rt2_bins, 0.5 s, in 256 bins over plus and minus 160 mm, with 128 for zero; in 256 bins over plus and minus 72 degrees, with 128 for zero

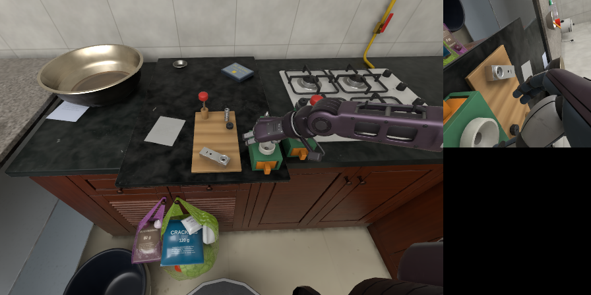R 483 -201 108, 49 -6 -87, 16 99 2, 63, tips 13 1 105, 20 77 106, 5 77 106, -8 33 55, -18 33 49. Base. Head -11 50. Camera 126 -18 540, 63 -12 -77, -19 -98 0

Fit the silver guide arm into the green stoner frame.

0 132 160 128 127 129 161 55 128 128 128 128 128 128 128 128 128 128 128 128 128 128 128 128 128 128 128 128
